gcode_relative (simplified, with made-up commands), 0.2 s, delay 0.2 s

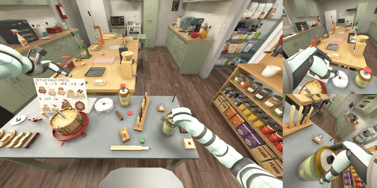R 416 -194 169, 2 0 -100, 95 -32 2, 81, tips 2 -9 102, 22 90 104, 6 90 105. L 487 357 459, 41 -49 -77, -77 -64 0, 21, tips 13 -16 104, 13 -62 106, 5 -37 62. Base. Head 0 42. Camera 86 4 699, 73 0 -69, 0 -100 0

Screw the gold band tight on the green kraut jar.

T1 G91 G1 X0.2 Y-0.1 Z3.0 A0.0 B0.0 C0.0 S71.8
T1 M100 (thumb) -6.6 -23.0 4.1
T1 M100 (index) 2.0 17.5 0.8
T1 M100 (middle) 0.4 11.8 1.3
T2 G91 G1 X0.0 Y0.0 Z0.0 A0.0 B0.0 C0.0 S20.8
